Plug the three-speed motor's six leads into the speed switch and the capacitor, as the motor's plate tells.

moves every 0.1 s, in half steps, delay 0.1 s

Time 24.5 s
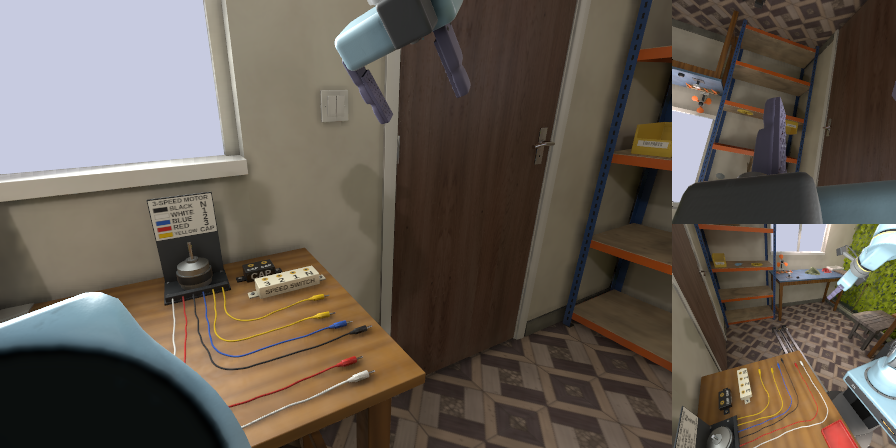C520 R531501335552582524425530558072e516452242

hold
B500498503
B500491512
B500482524
B499472535
B498464546
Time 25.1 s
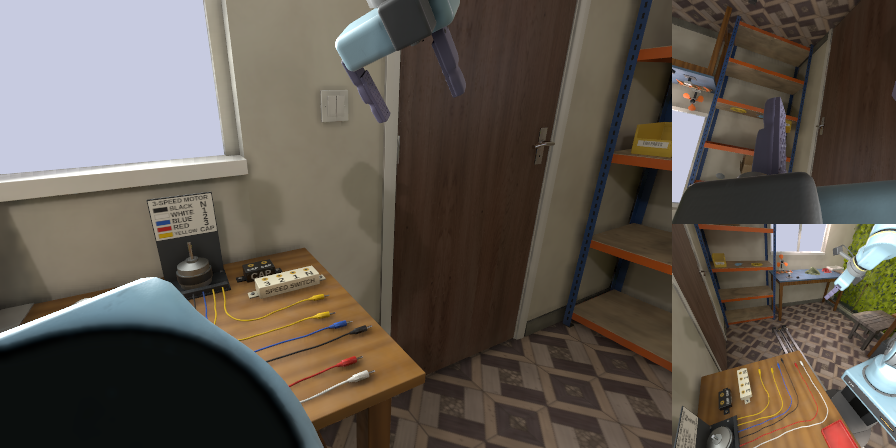C520 R532501341550582528421531553072e523452247

B496456555
B494450563
B491445570
B487443573
B484441576
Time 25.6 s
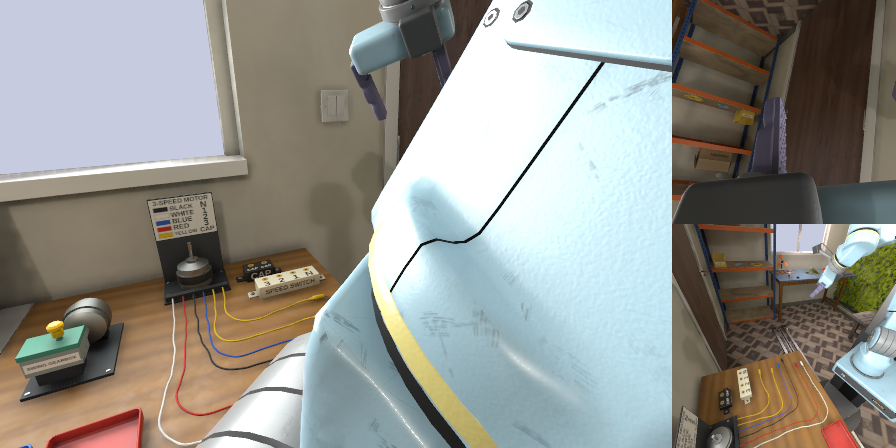C520 R536501360542582539410531532072e549452268

B480441576
B477443576
B475448572
B474454568
B475460561
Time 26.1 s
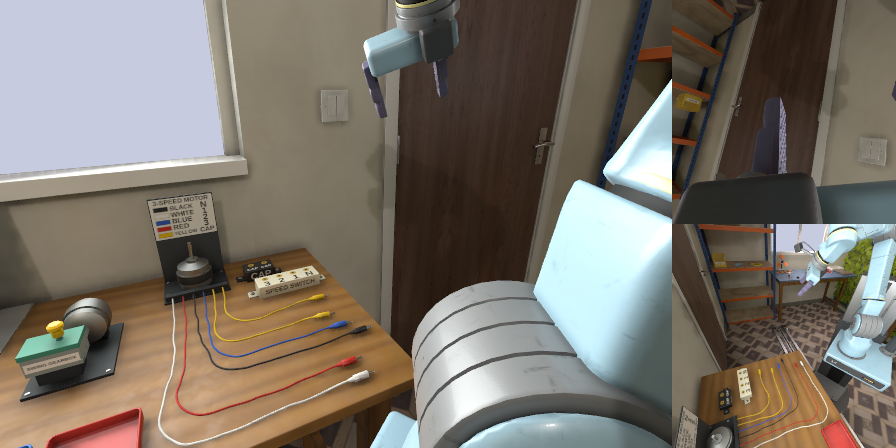C520 R538501376529582549405531506072e578452291

B477467552
B480474543
B484481533
B489488521
B495495509
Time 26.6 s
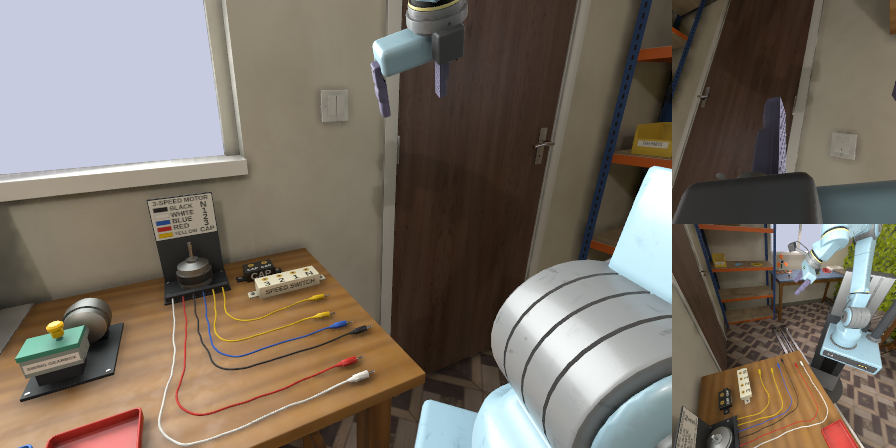C520 R539501381521582553405530491072e591452303

hold
hold
R480484501511516502466 B500499500
R459470505522532502500
R432470509529542502500
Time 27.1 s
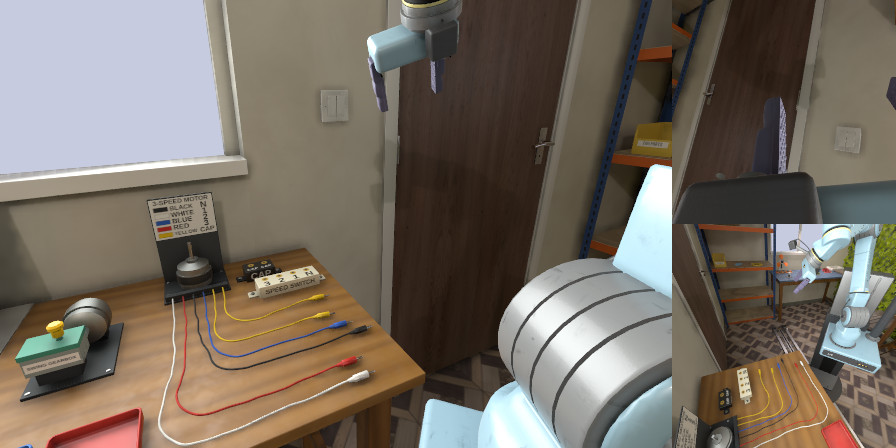C520 R535498382527578557405530505057e584448302

R420478513533546504500
R419500519530542505500e364470505
R427518525524534503500e365482503
R433524526522528502500
R435536527521526504500
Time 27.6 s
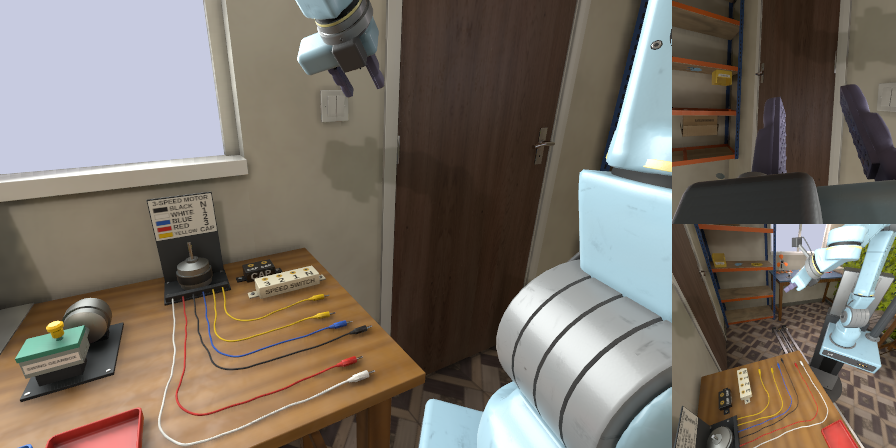C520 R515498387547563562413520546038e546441301

R441550529518524505500e355514497
R445562534516524505500e367524514
R446582539515524507500
R450600541513526509500
R458610540512526510500
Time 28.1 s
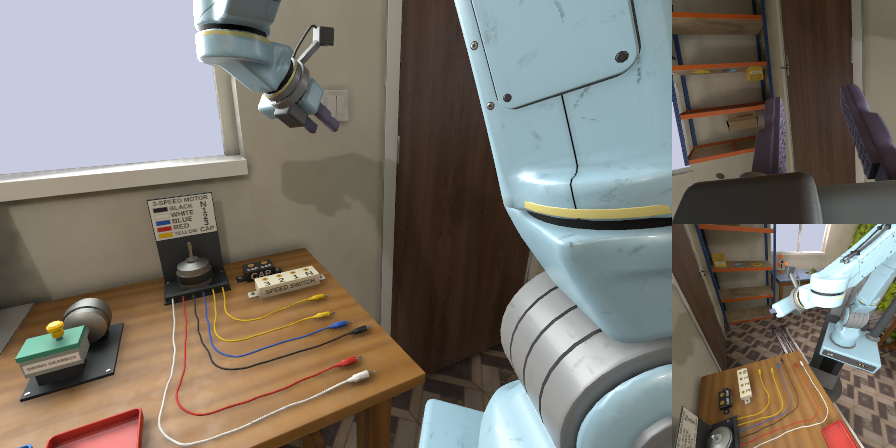C520 R499518397558557558427506568038e506450306

R468616539511524509500
R478620534508524510500
R484622528507524512500
R493620522505524510500
R499618516503522509500
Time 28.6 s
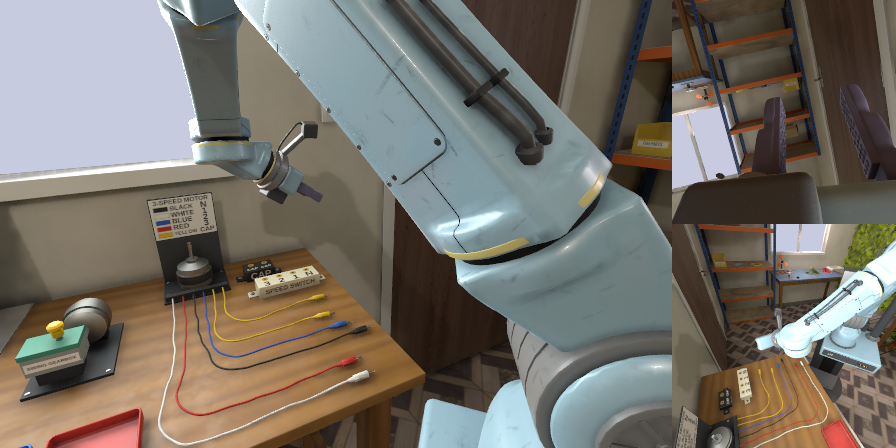C520 R494551406566559547445494583038e481470321

R504612512500520507500
R507600507497516505500
R509588501495512504500
R510576499493510503500
R510564499492508502500
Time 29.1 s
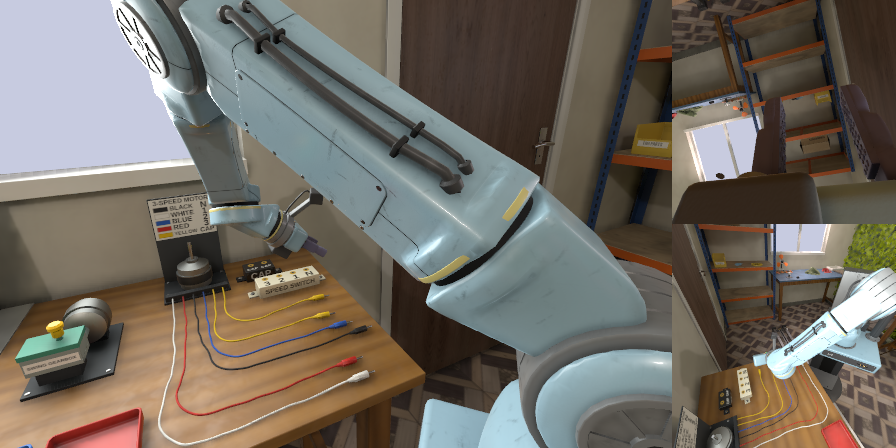C520 R496577407570563535458495591038e472487334

R509554497493506500500
R508538495494504498500
R505528496496502500500
R503514499497500501500
hold
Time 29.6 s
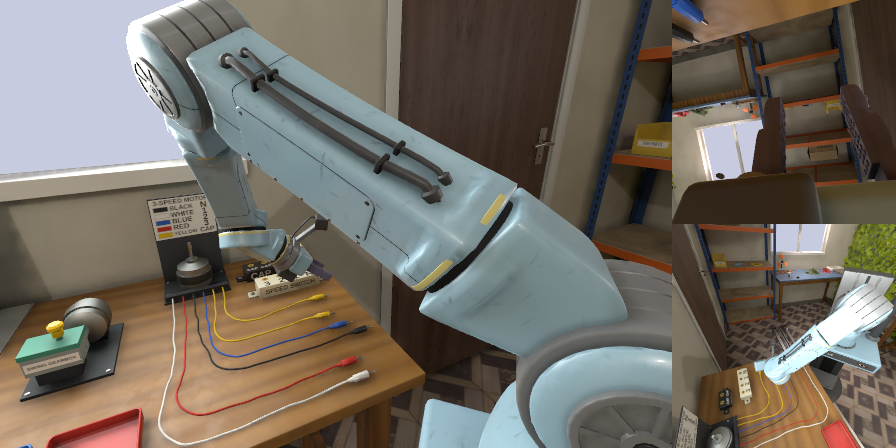C520 R498587407571564530462500592038e470493339

hold
R500500500
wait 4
R488514519500502500483
R476532537500504500500
R475550543498506499500
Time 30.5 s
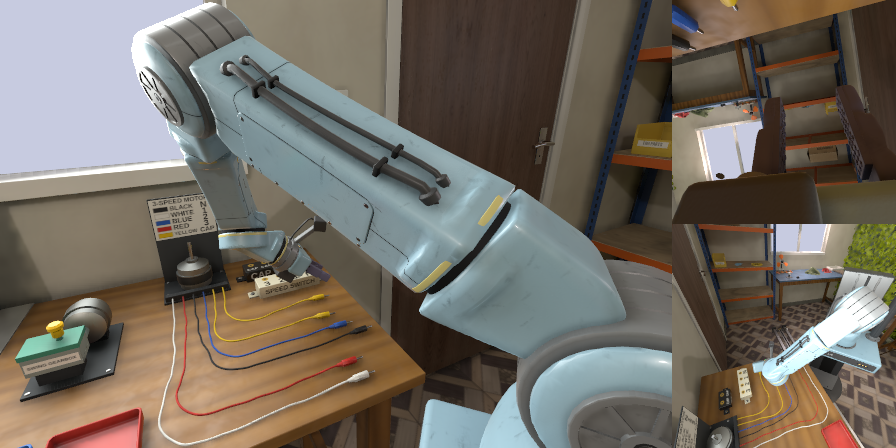C520 R495591411571564529463500593025e470497342

R477558540499508502500
R483558527499506502500
R492552512500504500500
R498540503
R501530503
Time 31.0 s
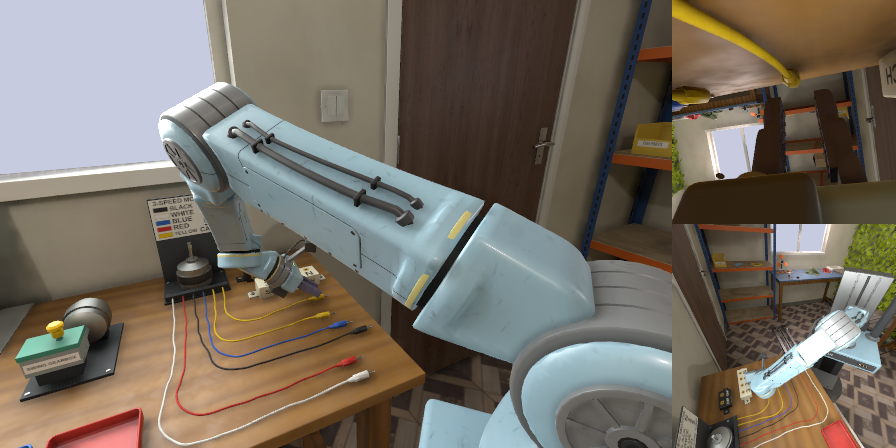C520 R491605417573564525467500595021e468512350

R499516502
hold
hold
R500500500500500500489
hold
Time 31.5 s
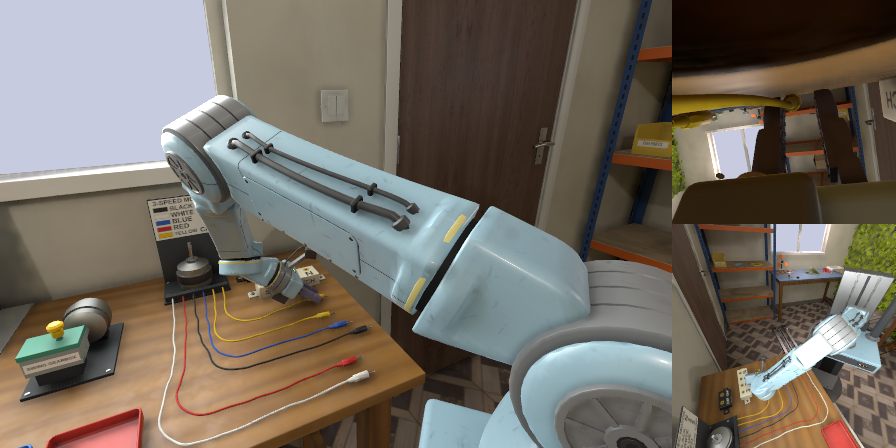C520 R491607417572564525467500594021e468514351

R499500502
hold
R500500500500500500497
hold
hold
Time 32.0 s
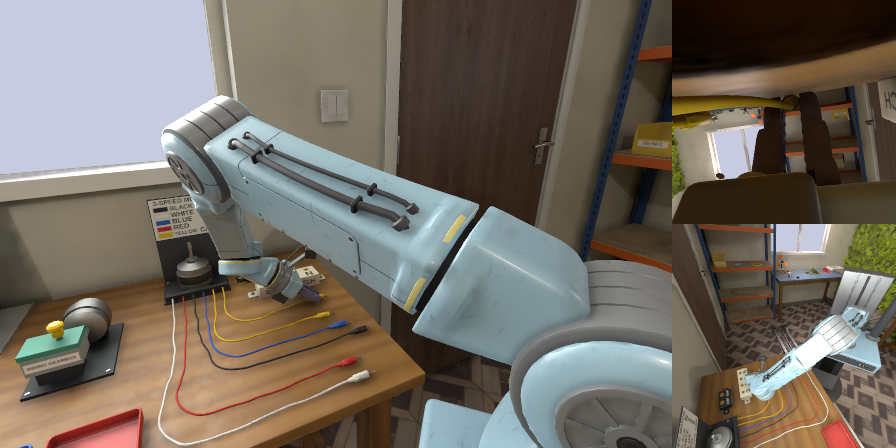C520 R491607418572564525467500595011e468514351

hold
R500480500499500502495
R497458501498502506500
R491444503497506524500
R486438507495508542500
R479434515493512552500
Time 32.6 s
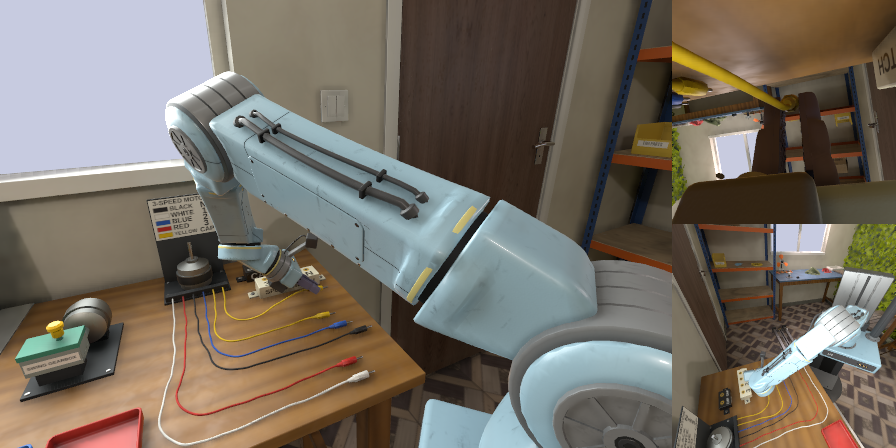C520 R489598418564573522470498595010e476499352

R468438520492512557500
R458448528492512557500
R451456532494512558500
R443468537491512558500
R438478541491512558500
